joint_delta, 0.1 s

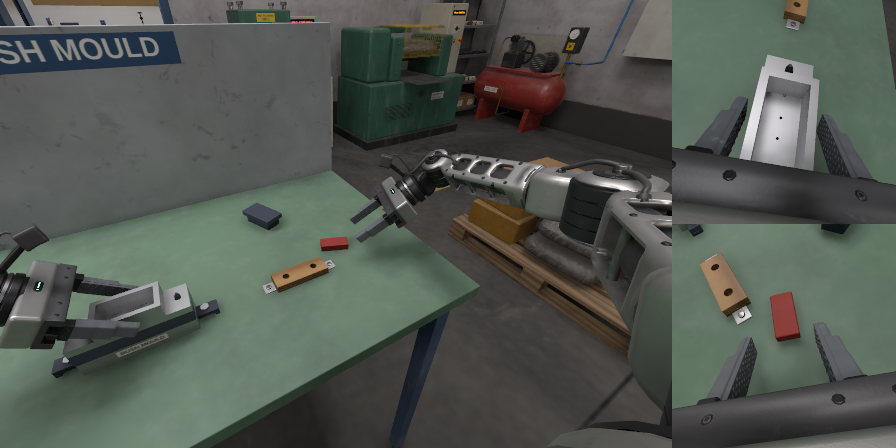R joints 71 60 -83 58 -40 66 -89, 547 -353 932, 30 72 -63, 93 -38 1, 58. L joints 46 24 -30 77 -94 87 -61, 522 84 953, -1 -77 -64, -100 1 0, 70. Torso joints 428. Base. Camera 116 -44 1317, 70 -41 -58, -50 -86 0

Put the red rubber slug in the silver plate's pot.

R492483498494498487502500 B500500500
